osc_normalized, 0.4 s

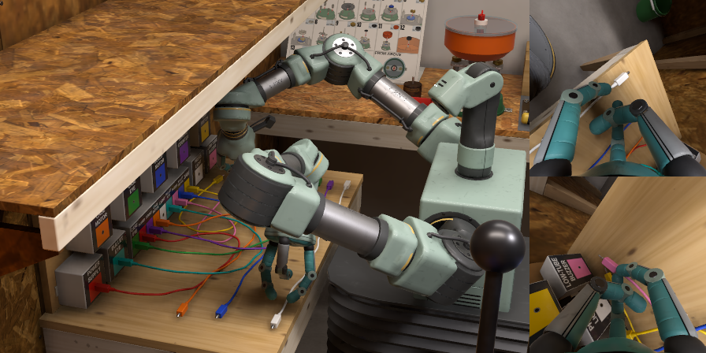R 572 -244 52, 14 -55 -82, -24 79 -57, 14, tips 0 28 100, 6 3 143, -9 5 144. L 324 242 42, 0 59 -81, 0 81 59, 29, tips 0 -28 102, 17 -10 146, -17 -10 146. Base. Camera -33 1433 846, 28 -86 -42, -95 -30 -1

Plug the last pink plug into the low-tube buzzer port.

[0.005, -0.184, 0.092, 0.031, 0.016, 0.650, 0.99, 0.000, 0.000, 0.000, 0.000, 0.000, 0.000, 0.000, 0.000, 0.000, 0.000, 0.000, 0.000, 0.000, 0.000, 0.000, 0.59, 0.000, 0.000, 0.000, 0.000, 0.000, 0.000, 0.000, 0.000, 0.000, 0.000, 0.000, 0.000]
